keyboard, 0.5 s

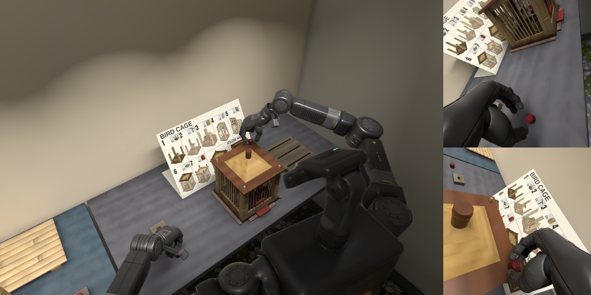R 103 799 890, 0 100 0, -98 0 19, 15, tips 15 31 124, 24 60 126, 6 62 126, -10 40 66, -21 40 59. L -184 947 496, 0 100 0, -26 0 -97, 27, tips 14 -26 124, 24 -68 125, 7 -68 126, -10 -40 66, -21 -39 60. Base. Camera 1013, -1 68 73, 100 2 0

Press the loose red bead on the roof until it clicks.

R> r4 w1 x15 thumb 1 7 -2 index -1 -5 -1 middle 0 -4 -2 ring 0 1 -1 little 0 0 -2
